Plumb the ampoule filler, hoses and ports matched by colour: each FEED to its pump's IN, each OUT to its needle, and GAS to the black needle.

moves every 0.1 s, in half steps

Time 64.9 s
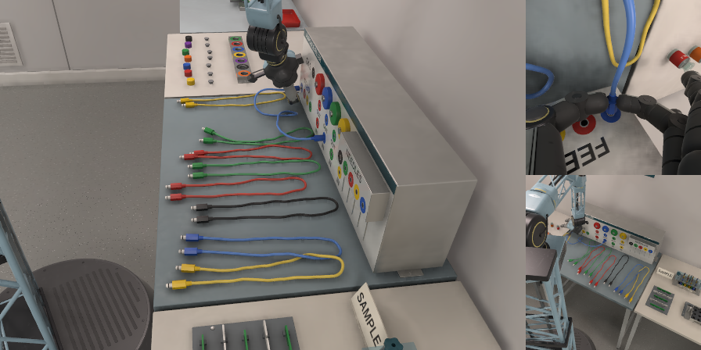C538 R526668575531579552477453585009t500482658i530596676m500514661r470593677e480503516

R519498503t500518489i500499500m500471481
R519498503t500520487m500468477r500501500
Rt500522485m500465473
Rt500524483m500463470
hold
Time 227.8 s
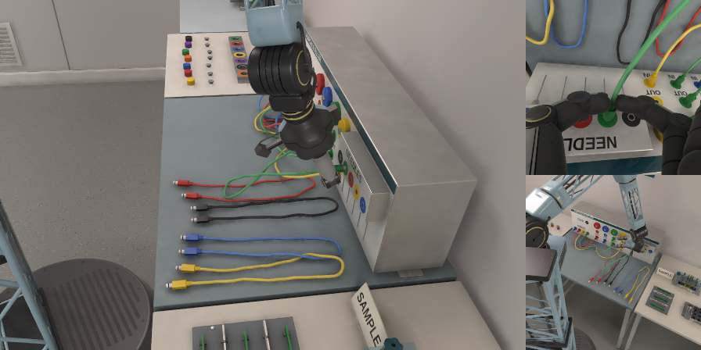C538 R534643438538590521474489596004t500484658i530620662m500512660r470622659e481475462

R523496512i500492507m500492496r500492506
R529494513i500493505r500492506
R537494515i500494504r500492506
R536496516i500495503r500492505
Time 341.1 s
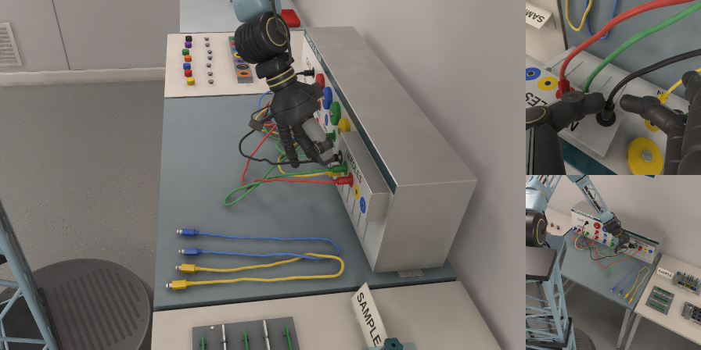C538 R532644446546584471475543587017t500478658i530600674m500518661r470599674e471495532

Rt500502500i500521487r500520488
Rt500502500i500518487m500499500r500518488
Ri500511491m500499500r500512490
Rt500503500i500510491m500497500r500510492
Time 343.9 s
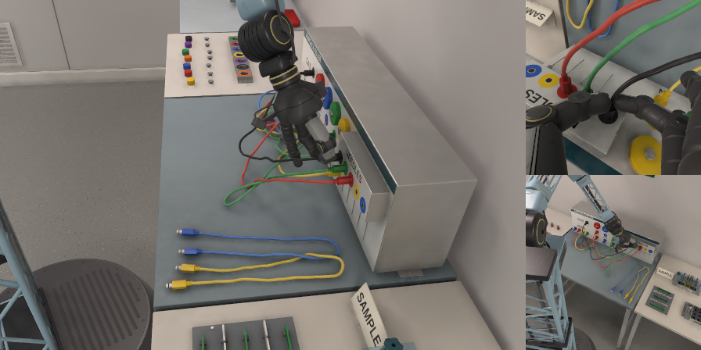C538 R534643446546584471475543587003t500485657i530595676m500511660r470599675e471494531

Rt500492501i500521489m500508499r500516490
Rt500490502i500522486m500512500r500516490
Rt500490502i500515490m500512501r500515489
Rt500494500m500507501r500512490
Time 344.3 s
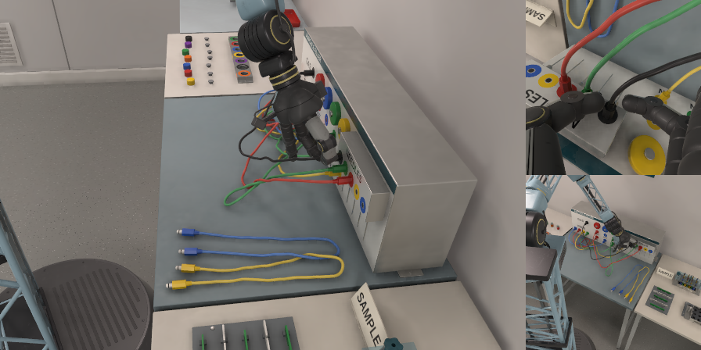C538 R534643446546584471475543587021t500477659i530616665m500521660r470616664e471494531

Ri500505496
Rt500499499i500507494
Rr500502498
hold
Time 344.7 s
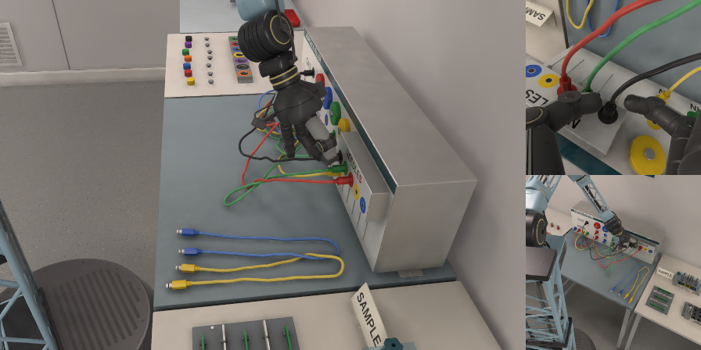C538 R534643446546584471475543587026t500474658i530624658m500523660r470624657e471494531

R496494503
R489482506
R474464505502504500500
R453446497508512500500
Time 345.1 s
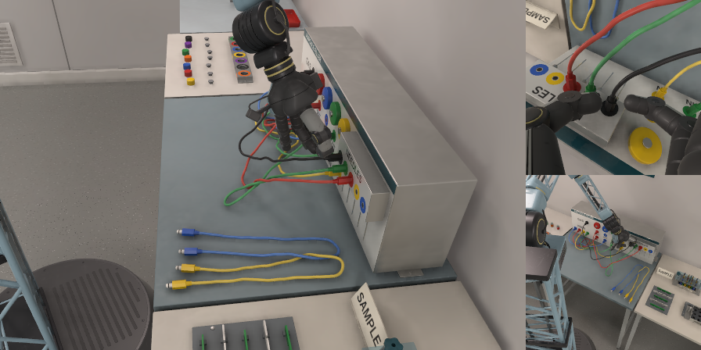C538 R530637447546584471477542588026t500474658i530625657m500523660r470624657e470490533

R438442485514526499500
R436460471522542500500
R438478465529554503500
R442490462531560502500
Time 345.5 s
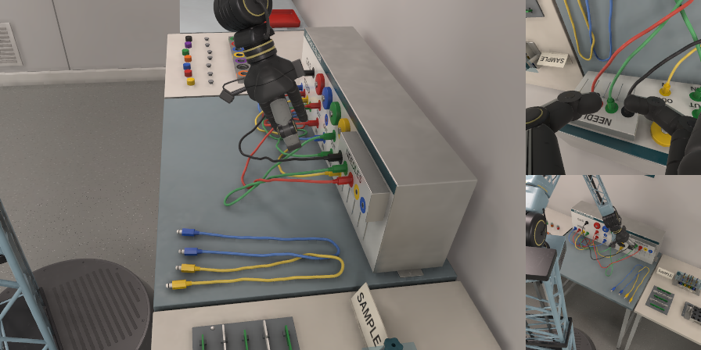C538 R516629441537589473508526596026t500474658i530625657m500523661r470624657e470470518

R442500464529564503500e512432371
R443506470527566505500e510448380
R448510471525568505500
R452512470523570504500
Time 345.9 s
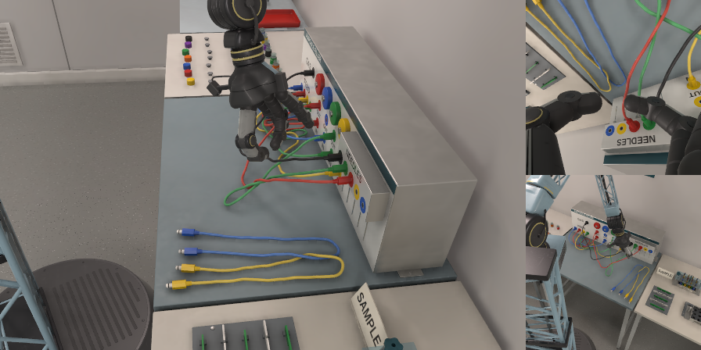C538 R504631435522594475555509583026t500474658i530625657m500523661r470624657e472459493

R449514469521576504500
R445516470520584507500
R446516472518586507500
R448518471514586508500
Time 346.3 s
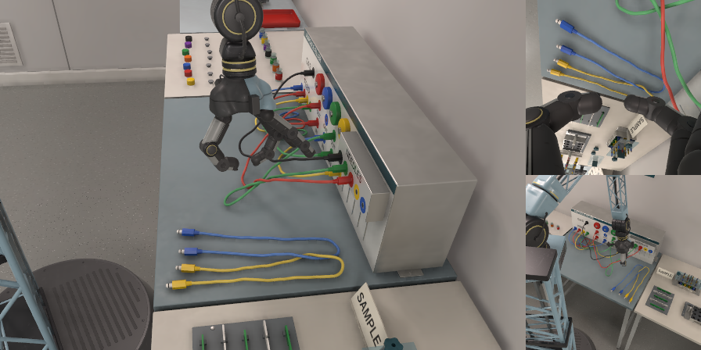C538 R492634428504598480594503535026t500474658i530625657m500524661r470624657e472455470

R445518470508586511500
R444518472504588511500e503516442
R446520473498588511500e509522460
R447522469494586511500e514532475
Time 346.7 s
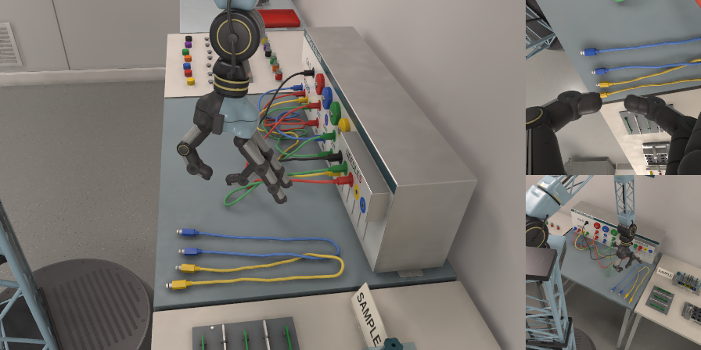C538 R479639422484598485594510469026t500474658i530625657m500524661r470624657e473458457

R448530471490584512500
R448536473486584515500
R450546475481584516500
R454556474477582517500
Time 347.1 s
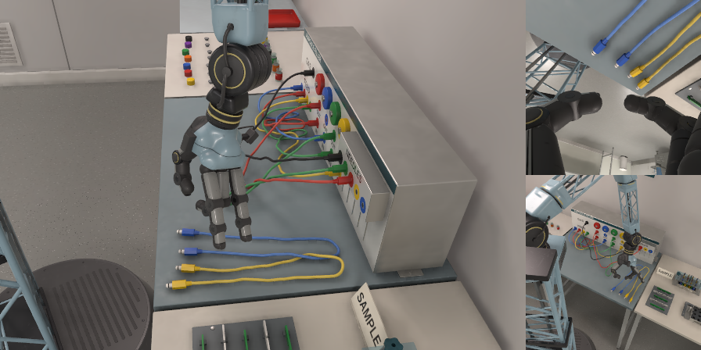C538 R468648416465593490554511417026t500474658i530625657m500524661r470624657e479471457

R459564477474576515500
R464570480474568515500
R469564486478552512500
R478552490483534507500
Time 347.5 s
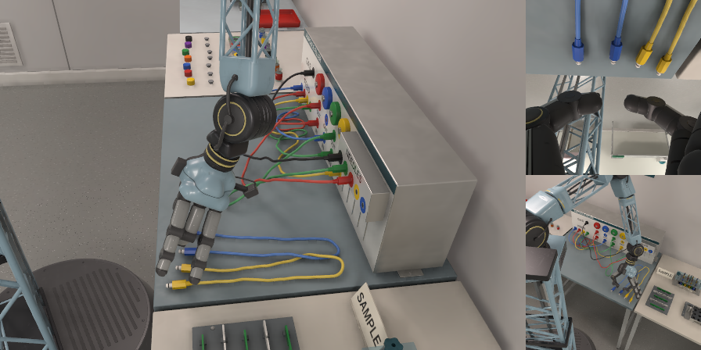C538 R460662413452587494509498400026t500474658i530625657m500524661r470624657e486493462

R489532494491516504500
R495512497
R500500498500500500500
hold
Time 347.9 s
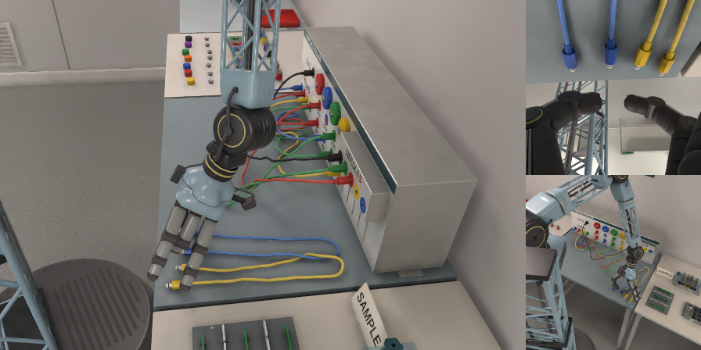C538 R459664412450586494505496400026t500474658i530625657m500524661r470624657e488499463

R500500500
R492506501501500494500
R482514503499500486500
R472524503500500478500
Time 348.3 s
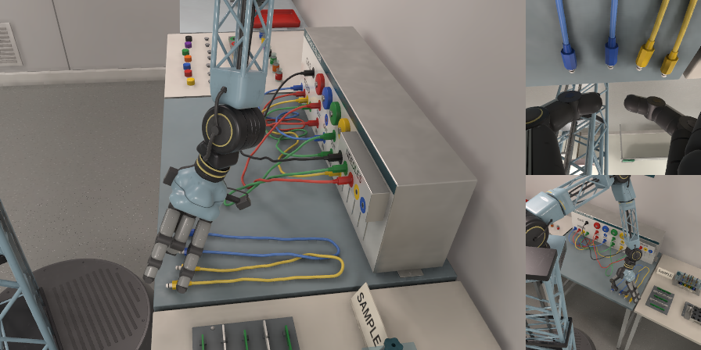C538 R457667412456590494504495400026t500474658i530625657m500524661r470624657e487497460

R467530506503500471500
R470532504503500471500
R476532500501500473500
R484530503501500475500
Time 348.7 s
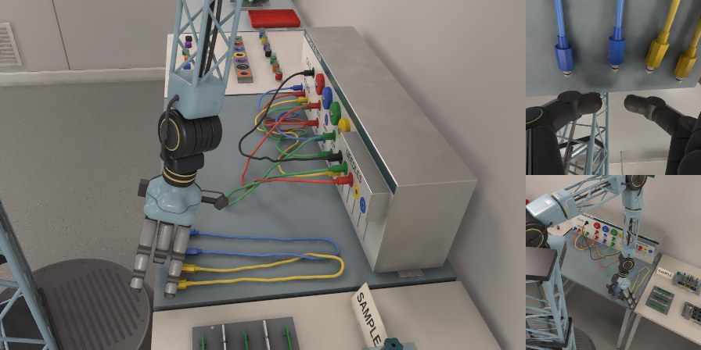C538 R451674413475597495504496400026t500474658i530625657m500524661r470624657e482494437

R494528503500500480500
R506524499501500484500
R520516500502500489500
R533508502
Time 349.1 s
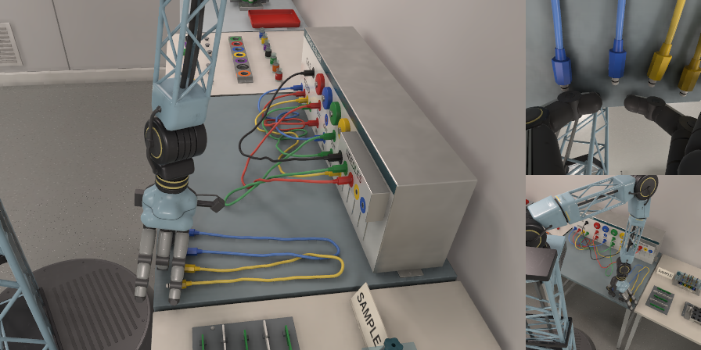C538 R454679413485599495504496400026t500474658i530625657m500524661r470624657e476495421

R543502504500502498500
R549500503
R549500499500500502500
R544500498501500506500
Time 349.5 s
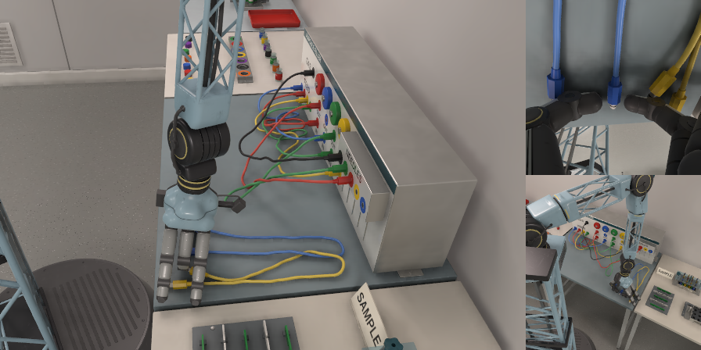C538 R464679413484599496503496400026t500474658i530625657m500524661r470624657e479495428

R529502501499500514500m500500499
R514502501499500525500
R511500502499500529500t500500501e531544612
R508500500498502533500e525558601
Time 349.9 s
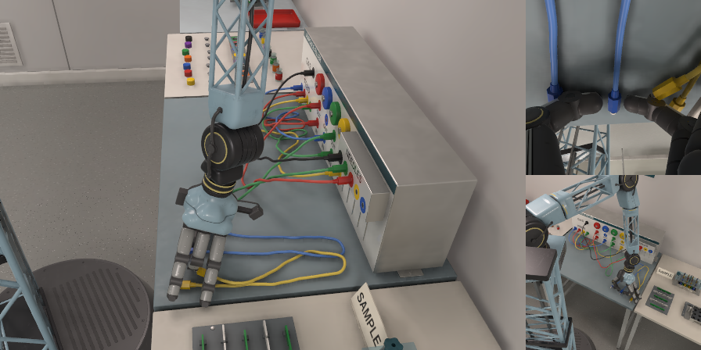C538 R467679414467594496503496400025t500475657i530625657m500523659r470624657e486502449

R508502500498500533500
R508502500497500529500i500502498m500500501
R506502501499500518500
Ri500502498
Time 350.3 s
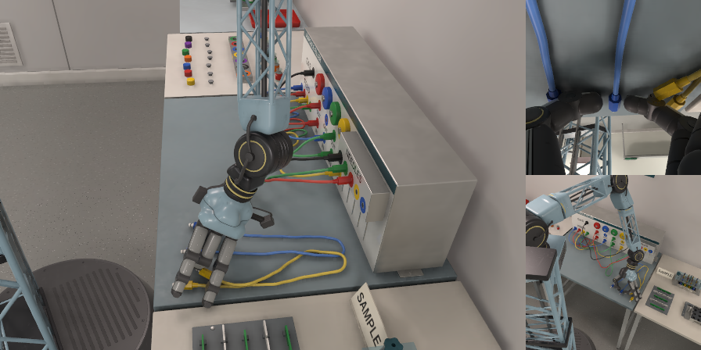C538 R469678414451587495502495400025t500475658i530626656m500523660r470624657e489512463

R500504498
hold
hold
Rm500501501
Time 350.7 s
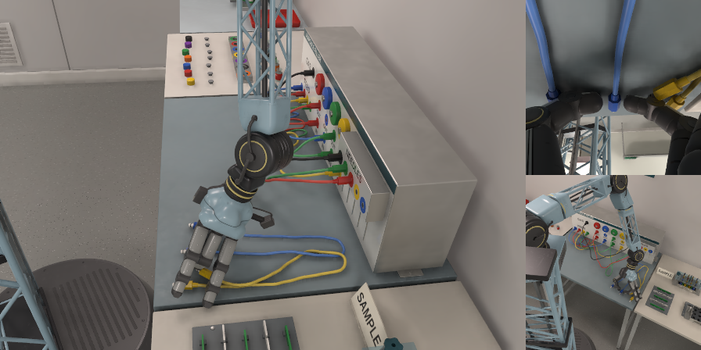C538 R468678414451587494503495400025t500475658i530626655m500523660r470624657e489512463

Ri500498501m500500501
R500504498501500504500t500504500m500497500
R502504498t500505500m500495500
R502504498503500504500m500495500
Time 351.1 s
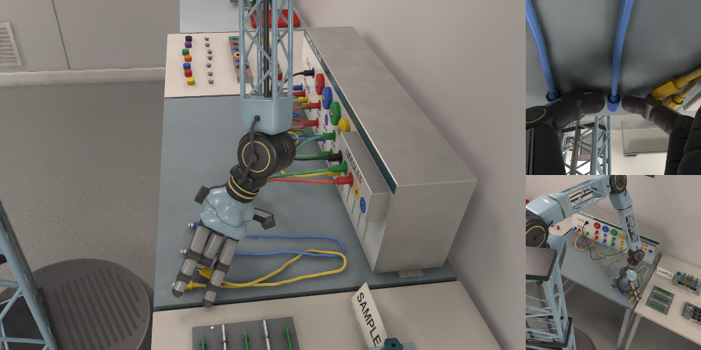C538 R469678413450586493502494400018t500478658i530623658m500519660r470624657e489513465

Rt500504500m500495500
Rt500503500m500495500
Rt500503500m500495500
Rt500499500m500499500
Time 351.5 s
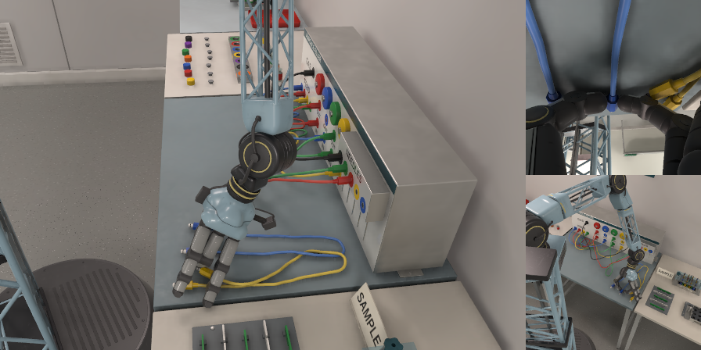C538 R469678413450586493502494400011t500480658i530623659m500515660r470624657e489514465

Rt500508495i500500501m500486492r500497503
R498502500t500517489i500496503m500473481r500495505
R498498500t500523484i500492506m500467473r500493506
R498488498t500522485i500493506m500467474r500492506
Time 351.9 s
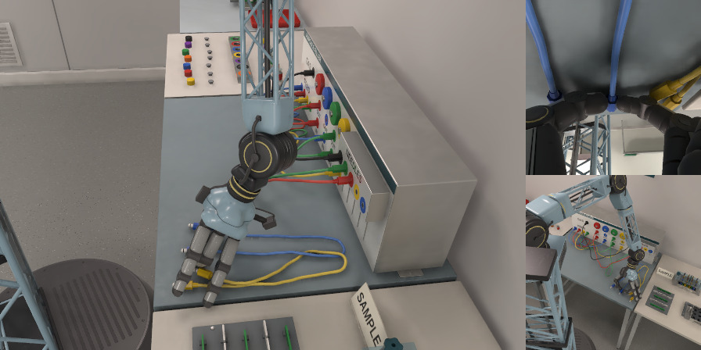C538 R469677413450586494503494400009t500481657i530620660m500514659r470619662e489513465

R498478498t500524484i500492506m500465473r500492506
R498478500i500492506r500492506
Rt500521487i500492506m500469478r500492505
Rt500517489i500492505m500473481r500492505
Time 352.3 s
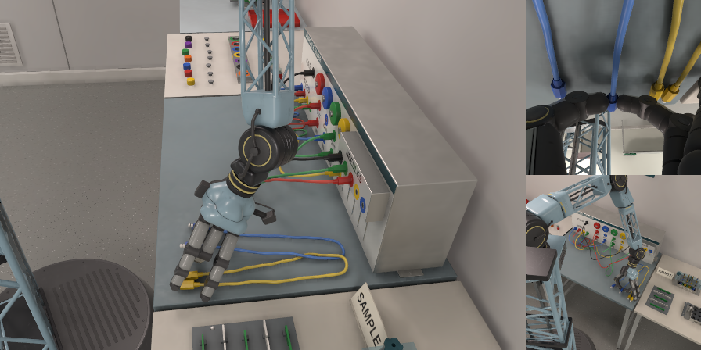C538 R469674413449586495503495400009t500482658i530611668m500514660r470609669e489510464

R500500500500500502500t500514491i500492505m500477485r500492505
Rt500511493i500492505m500482489r500492505
Ri500492505r500492505
Ri500492505m500481488r500493504
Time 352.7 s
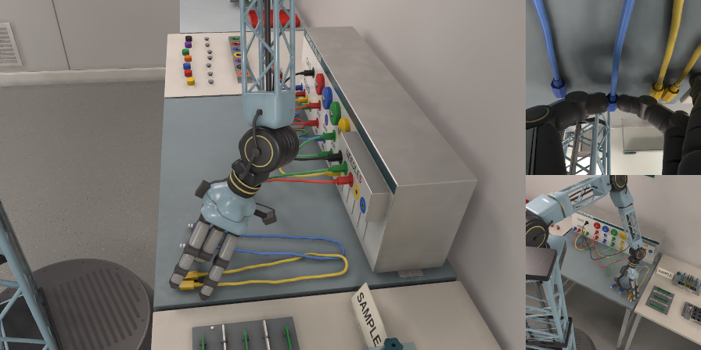C538 R469674413449586495503495400009t500482658i530604673m500514660r470600674e489510464

R498486500t500515491i500495503m500476484r500496502
R494464501t500517489i500497501m500473481
R492432500504494497500t500516490i500499500m500474482r500499500
R487402498509486496500t500513492i500497501m500478486r500497501
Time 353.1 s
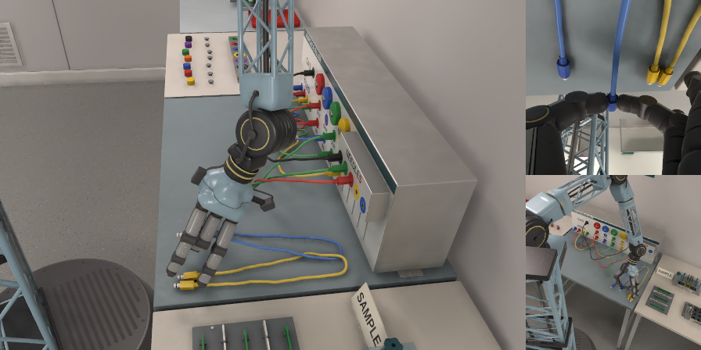C538 R468663413450587494506497400009t500482658i530599675m500514660r470596676e488502465

R486396501517472493500t500512493i500496502m500480488e476380492
R488408502522458490500t500515491m500476484
R491416504524450487500t500517489m500473481
R496422513526444485500t500519487i500499500m500470478
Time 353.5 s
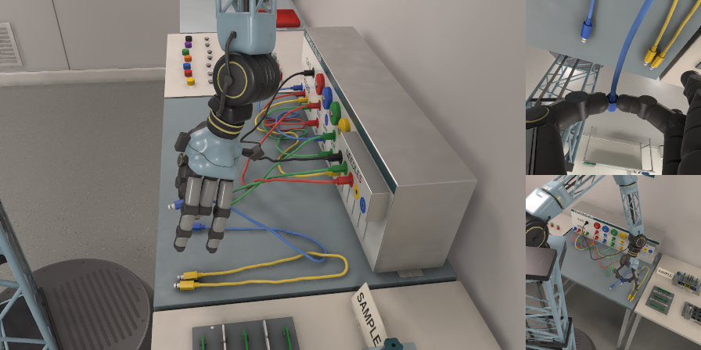C538 R466643414461592494539511409009t500482658i530596676m500514660r470594677e481475459

R506426529527436483500t500521486m500467475
R515436546525428483500t500523484m500465471
R524454561523422481500t500524484i500499500m500463471
R532472571523418479500
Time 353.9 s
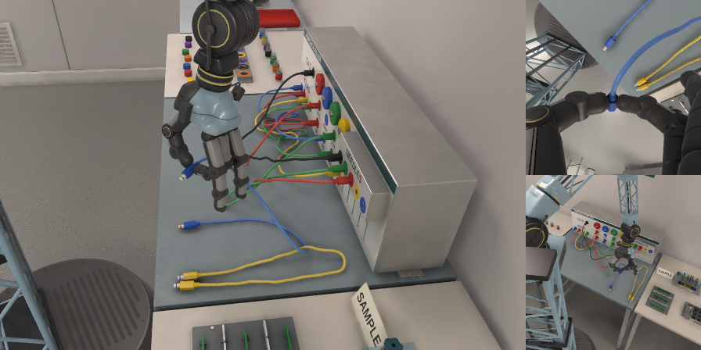C538 R470631425478597494584516448009t500482658i530594676m500514660r470594677e469453453

R536484573518414478500
R538494570514414477500
R538498574510414476500
R536498573504412477500
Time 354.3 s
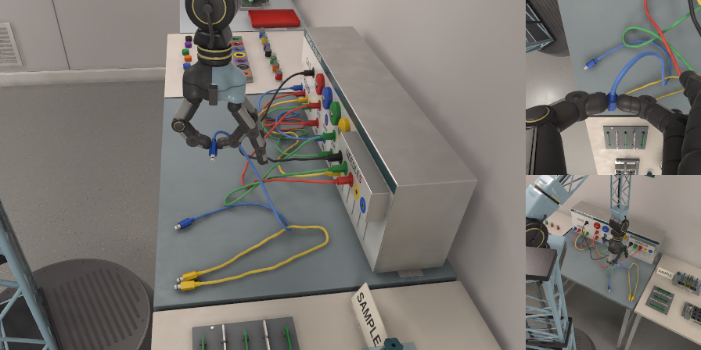C538 R479629441499600495599502513009t500482658i530594676m500514661r470594677e464446451

R536496573500412478500
R536496573496416476500
R534498571492418477500e511504592
R533498569488420478500e511508602
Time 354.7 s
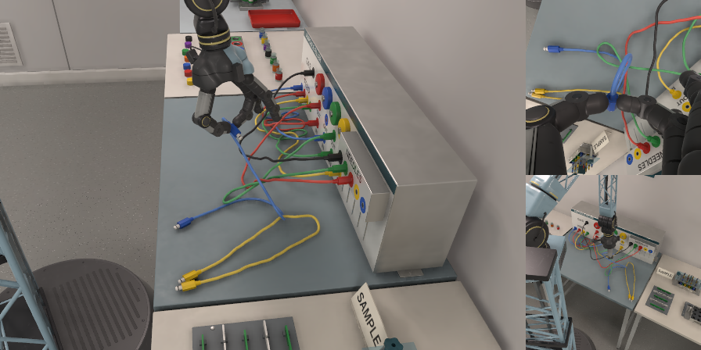C538 R487629457518598497570489571009t500482658i530594676m500514661r470594677e466445467

R535496569483424477500e507512604
R536496573479424477500e504514597
R539498576473424477500e502518597
R541500580471426477500e500524596
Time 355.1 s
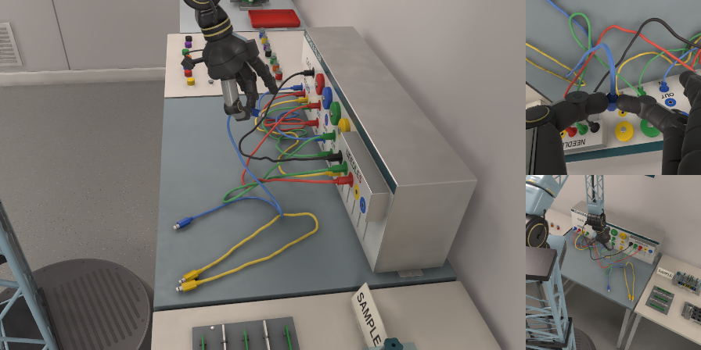C538 R496628473537593497518496598009t500482658i530594676m500514661r470594677e467448488

R551512586469430477500e504538595
R562528590467432478500e511554590
R567550585474450482500e519570578
R573572574488478490500e524584563
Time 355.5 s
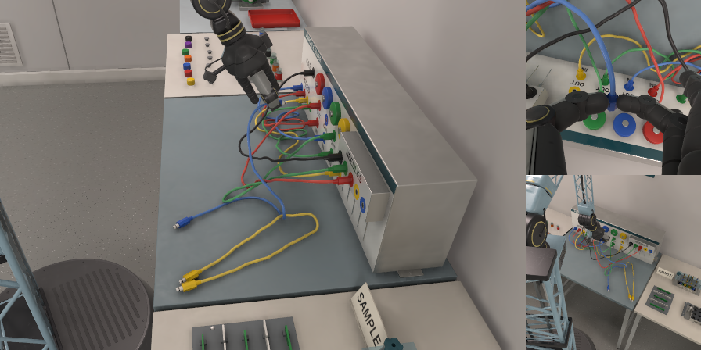C538 R510636492550587498476516596009t500482658i530594676m500514661r470594677e469459506

R570584560e526588550
R564584549500500500500e525586536
R551570535500500500500e519572527
R535550524e512552520
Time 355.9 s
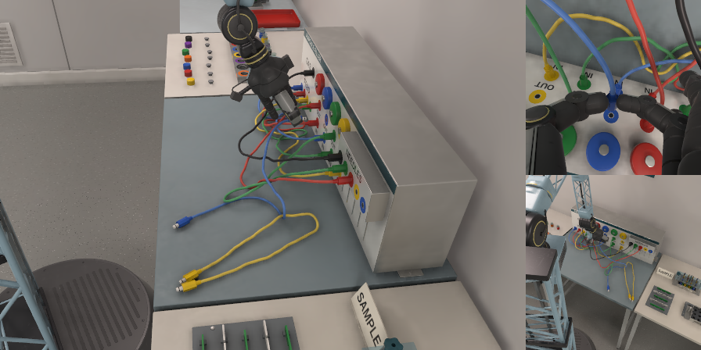C538 R523652502550586497475517595009t500482659i530594676m500514661r470594677e474477516

R521526512t500525482m500463470e507530507
R507510505e504510499
R500502500t500524484m500464473e502502498
Rt500521486i500496502m500468477r500496501e502500498
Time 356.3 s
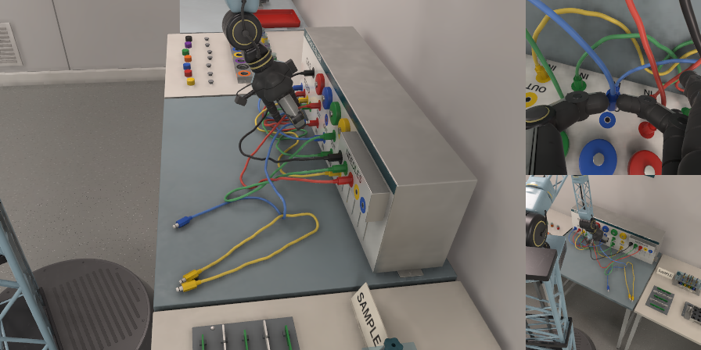C538 R524655503551586497475517595009t500482659i530594676m500514661r470594677e475481517

Rt500518489i500492503m500473482r500494502
Rt500515491m500477485r500494502
Rt500513492i500499500m500479487r500498501
Ri500504499r500502499
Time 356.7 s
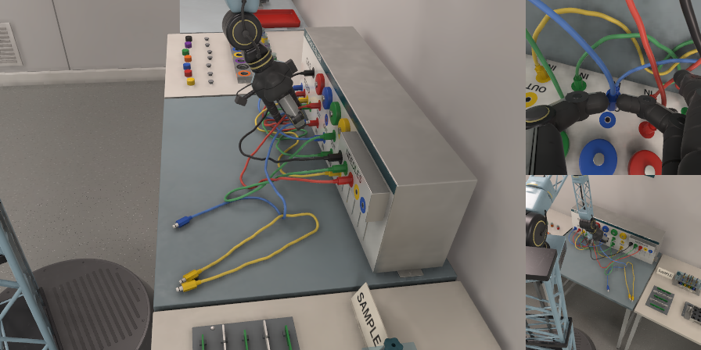C538 R524655503551586498475517595009t500482659i530588679m500514661r470589679e475481517

Rt500514492i500506498r500504498
hold
Ri500503499r500503499
hold
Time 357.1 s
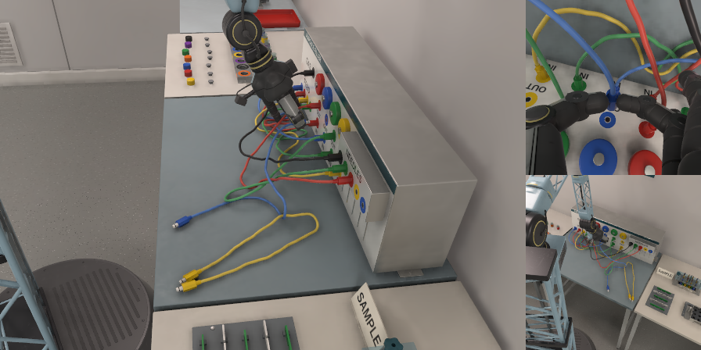C538 R524655503551586498475517595009t500482659i530593677m500514661r470593677e475481517

hold
R521496502
R542494506
R544496508
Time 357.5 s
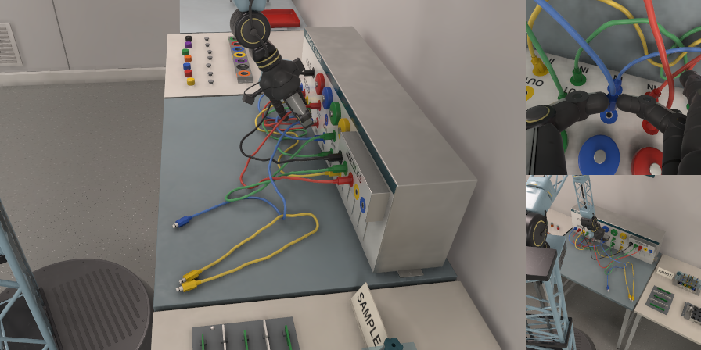C538 R530654504551586498475517595009t500482659i530594677m500514661r470594677e475481516

R536498506
R525498503
R517500503
R513500502
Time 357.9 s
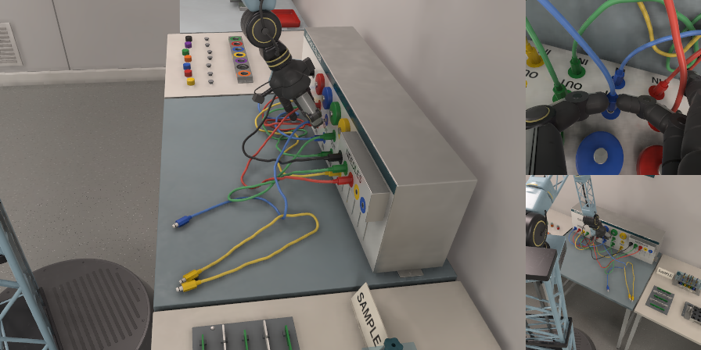C538 R535654504550586498475517595009t500482659i530594677m500514661r470594677e475482516

R513498502
R513498502
R514498501t500515491m500477486r500501500
R519498503t500517490m500474483
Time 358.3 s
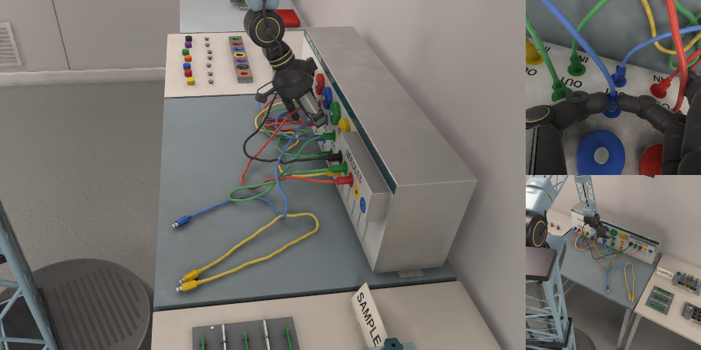C538 R536654504550586498475517595009t500482659i530594677m500514661r470595676e475482516

R523498504t500519488m500471480
Rt500522486m500468476
Rt500524484m500465473
R519498505t500526482m500462469
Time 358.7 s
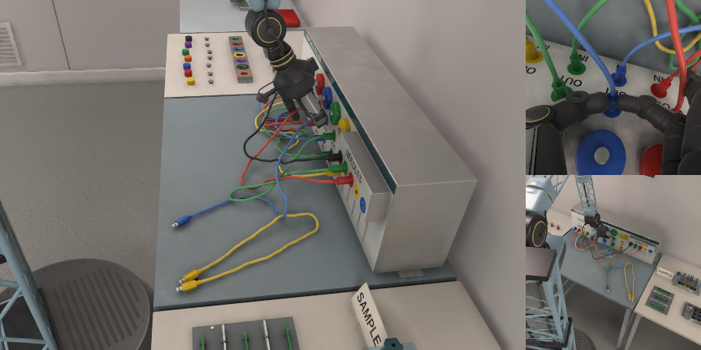C538 R537654504550587498474517595009t500482659i530594677m500514661r470595676e476482515

hold
hold
hold
R515498503t500525482
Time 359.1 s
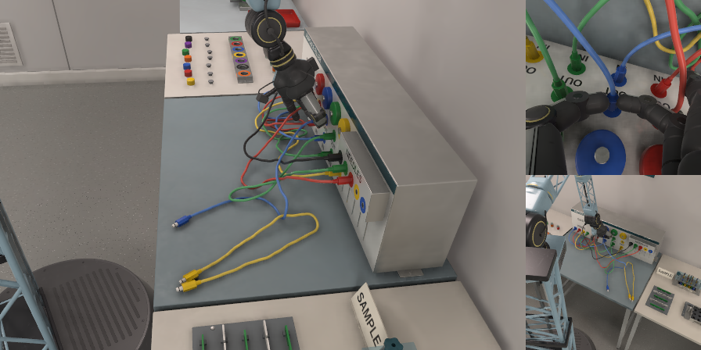C538 R537654504550587498474517595009t500482659i530594677m500514661r470595676e476482515

R509500504t500521486i500506497m500467476r500504498
R505500503t500510493i500517491m500484489r500512494
R500500502t500500498i500522487m500500497r500525484
R492500500t500498499m500504499r500519488
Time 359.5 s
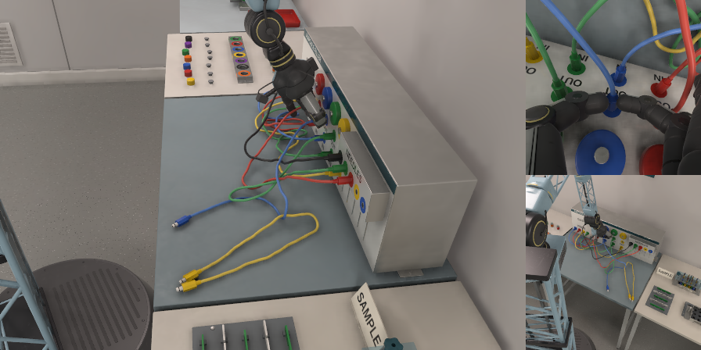C538 R537654505551586498475517595010t500481658i530612667m500515660r470611668e476482516

R482502499i500513490r500516488e500498498
R478508502500500500500i500511491m500504500r500511492e502502498
R484512503500498502500i500508493m500501500e501508504
R493510505e502506500
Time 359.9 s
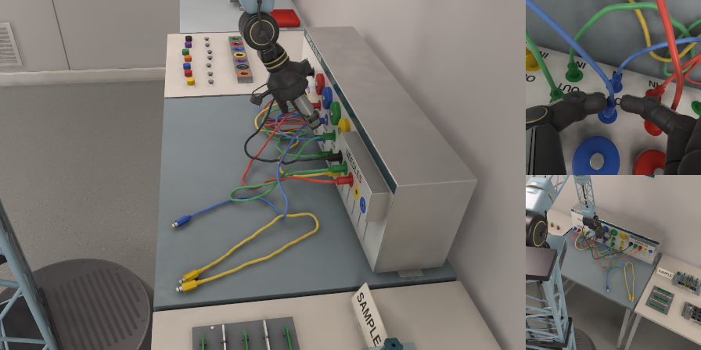C538 R533656505550587498474517595015t500479658i530624658m500518660r470624657e476482516

Re502502498
hold
hold
Rt500501500
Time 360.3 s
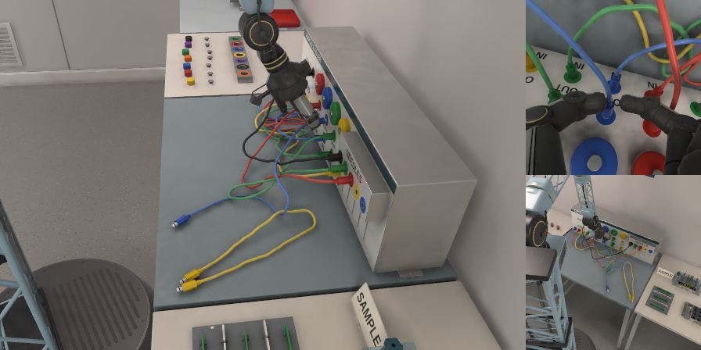C538 R533656505550587498474517595015t500480658i530625657m500518660r470625657e476483516

hold
R500500498t500503500m500498500
R503504495t500505500m500495500
R503506495
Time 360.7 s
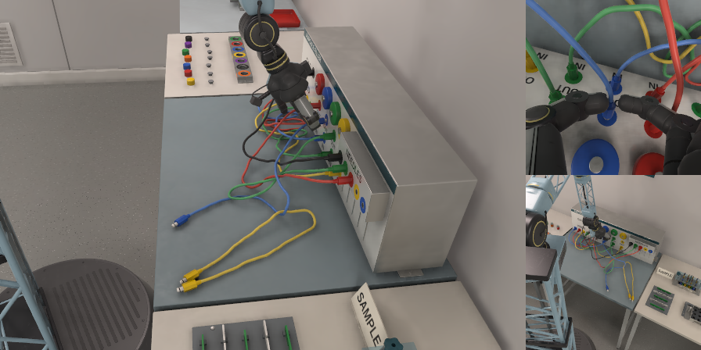C538 R533656504550587498474517595009t500483658i530625657m500515660r470625657e476483515

R504504497t500499500m500495500
R502500502m500495500
R503494504m500495500
R507490505m500495500
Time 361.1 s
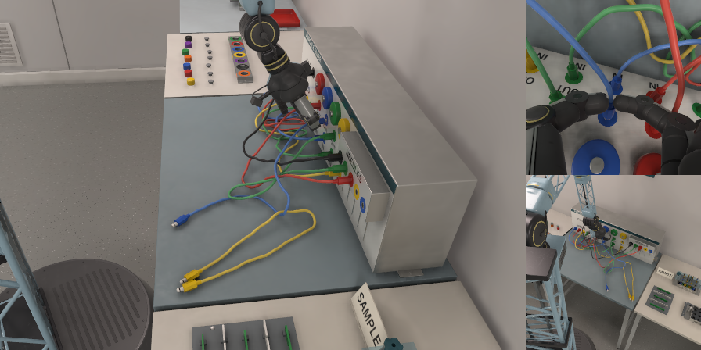C538 R533656505550587498474517595005t500482657i530625657m500510660r470625657e476483515

R511492504m500495500
R515494505t500502500i500499501m500499499
R522496508t500504499i500496503m500496497r500496503
R530496509t500506499i500493506m500494496r500493506
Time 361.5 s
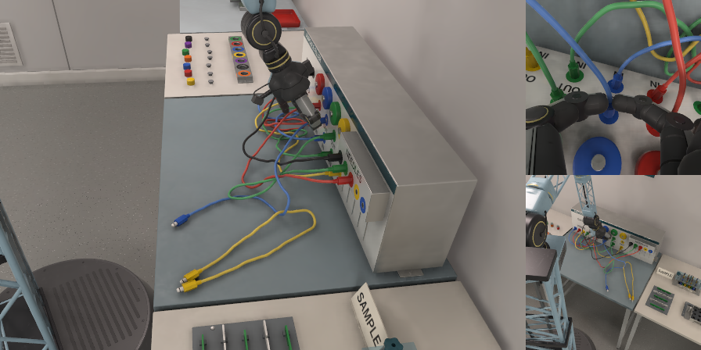C538 R534655504549587498475517595003t500482657i530622659m500508660r470623659e476483515

R537494511t500506499i500493506m500493496r500493506
R541494515i500492506r500492506
R544494516t500505499i500492506r500492506
R534496510i500492506r500492506
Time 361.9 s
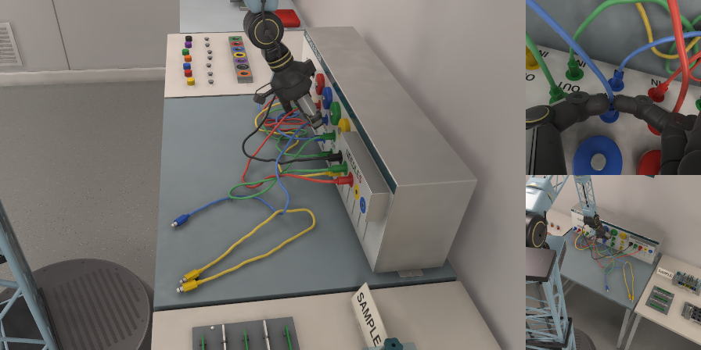C538 R535655505549587497475517595003t500483656i530613666m500509659r470613666e476483516

R520498507i500492505r500492505
R507498503i500492505r500492505
R500500502i500492505r500492505
R498502500i500492505r500492505
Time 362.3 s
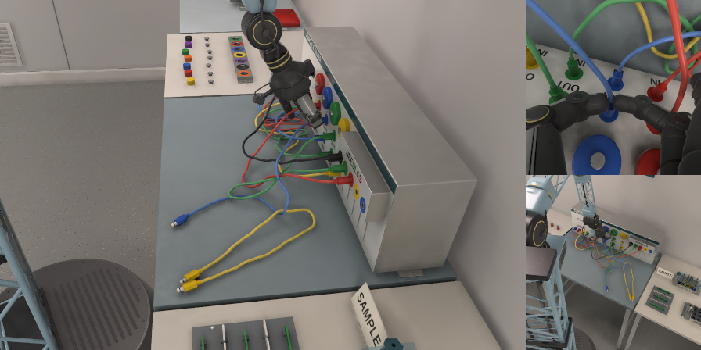C538 R535655505550586498475517595003t500483657i530604672m500509660r470604672e476483516

Ri500492504m500492496r500493504
Ri500495502r500496502
Ri500497501
Ri500497501r500498501
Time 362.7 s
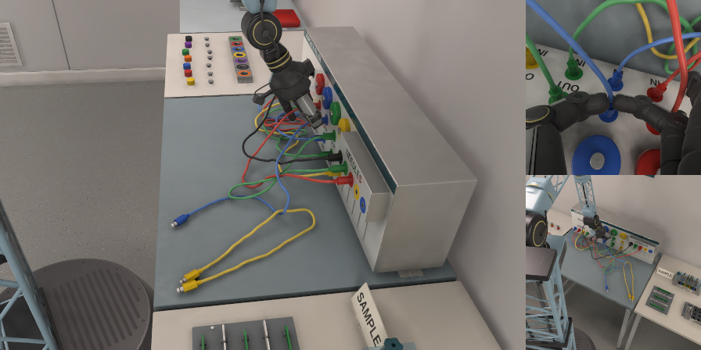C538 R535655505550587498474517595003t500483657i530597675m500509660r470599675e476483516

Ri500499500m500493496r500500499
Rt500500499i500509495m500500498r500509495
Rt500494501i500520488m500510499r500520487
Rt500492501i500521487m500514500r500523484
